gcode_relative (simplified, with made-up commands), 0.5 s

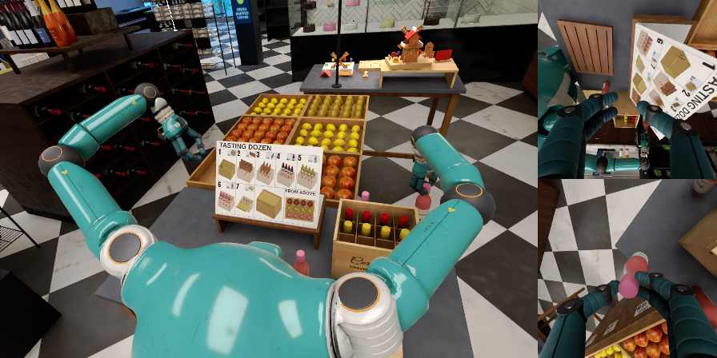R 641 -429 233, 22 -25 -94, -65 68 -33, 18, tips 0 -17 144, 12 18 147, -12 18 146. L 436 315 427, 1 -49 -87, 100 1 1, 26, tips 0 22 146, 12 -21 147, -12 -21 147. Base. Camera -211 -205 902, 73 31 -61, 31 -94 -11

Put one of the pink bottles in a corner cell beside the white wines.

T1 G91 G1 X-43.4 Y13.4 Z115.2 A1.0 B0.8 C-15.8 S3.1
T2 G91 G1 X0.0 Y0.0 Z0.0 A0.0 B0.0 C0.0 S25.9
